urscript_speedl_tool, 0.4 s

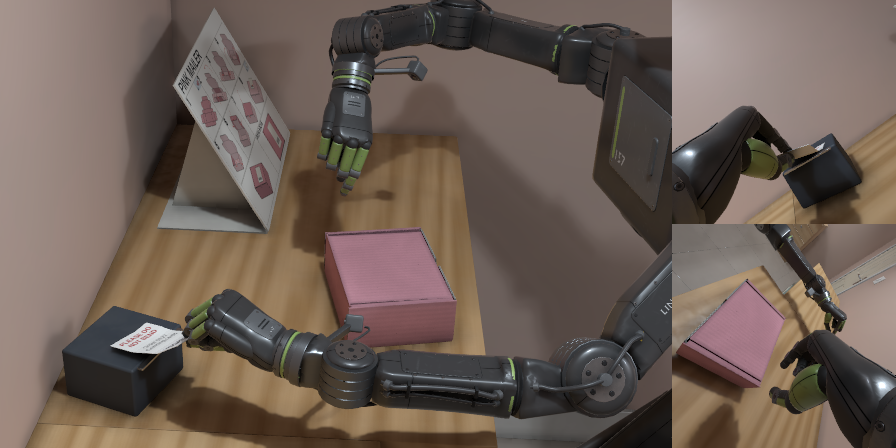R 31 710 1441, -21 98 -3, 10 0 -100, 18, tips 15 24 124, 15 70 125, 6 44 74, -10 40 66, -21 39 60. L -164 760 1091, -77 54 33, 50 84 -21, 0, tips 15 -39 124, 17 -49 125, 7 -44 64, -10 -41 57, -22 -41 51. Base. Camera 872, 1 48 88, 100 -3 0

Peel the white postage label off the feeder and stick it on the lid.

speedl(in_tool([-0.001, 0.000, 0.001, 0.00, 0.00, 0.00]), a=5) # right
rq_move(207) # right
set_thumb([0.000, 0.000, 0.000]) # right
set_index([0.000, 0.000, 0.000]) # right
set_middle([0.000, 0.000, 0.000]) # right
set_ring([0.000, 0.000, 0.000]) # right
set_little([0.000, 0.000, 0.000]) # right
speedl(in_tool([0.001, -0.025, -0.140, 0.00, 0.00, 0.00]), a=5) # left
rq_move(254) # left
set_thumb([0.000, 0.000, 0.000]) # left
set_index([0.000, 0.000, 0.000]) # left
set_middle([0.000, -0.003, -0.004]) # left
set_ring([-0.001, -0.006, -0.004]) # left
set_little([-0.001, -0.003, 0.000]) # left
set_base([0.000, 0.000, 0.000])
